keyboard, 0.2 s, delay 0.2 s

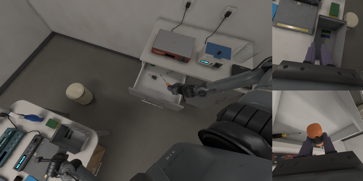R 287 800 336, -27 84 47, -87 0 -49, 32. L -498 792 -123, -52 84 17, 32 0 95, 18. Base. Camera 1013, 0 93 36, 100 0 0

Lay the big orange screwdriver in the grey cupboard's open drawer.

R> a24 f4 w18 q8 x32
